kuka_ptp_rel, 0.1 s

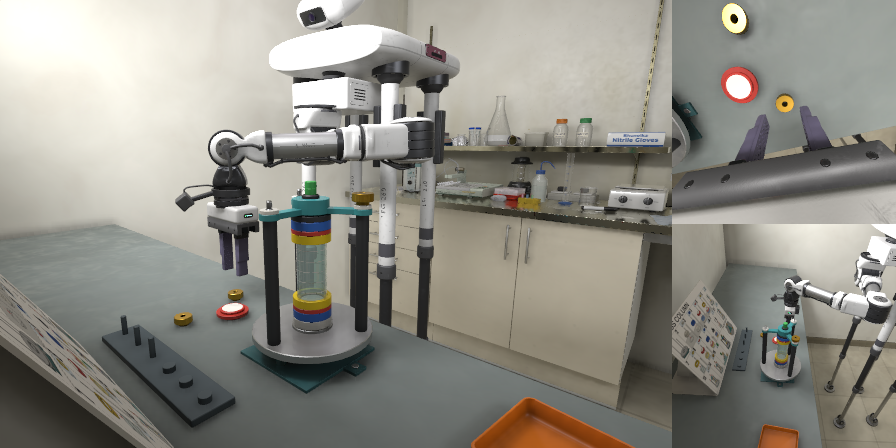R joints -79 92 91 121 89 87 -35, 639 133 69, 1 0 -100, -11 -99 0, 42. Torso joints 673. Base. Camera 1077 737 302, -76 -61 -20, -63 78 0

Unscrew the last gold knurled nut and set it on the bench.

PTP_REL {A1 -0.42, A2 1.16, A3 -3.43, A4 -0.58, A5 -2.51, A6 2.28, A7 7.36}
